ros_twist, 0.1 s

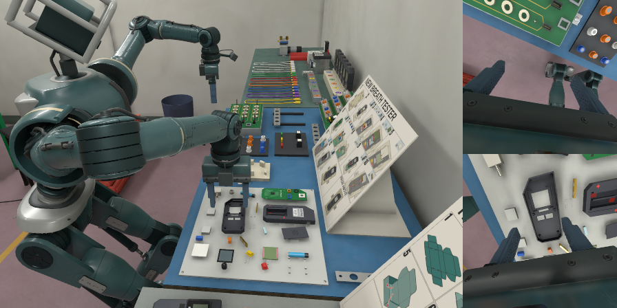R 413 -207 55, 0 0 -100, 99 -13 0, 70. L 388 342 146, 0 0 -100, 0 -100 0, 110. Base. Camera 403 -881 567, 3 87 -49, 100 -6 -5

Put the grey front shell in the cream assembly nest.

right_twist: {linear: {x: 0.001, y: -0.006, z: -0.013}, angular: {x: 0.00, y: 0.00, z: 0.00}}
right_gripper: {position: 0.070}
left_twist: {linear: {x: 0.000, y: 0.000, z: 0.000}, angular: {x: 0.00, y: 0.00, z: 0.00}}
left_gripper: {position: 0.110}
cmd_vel: {linear: {x: 0.000, y: 0.000}, angular: {z: 0.00}}
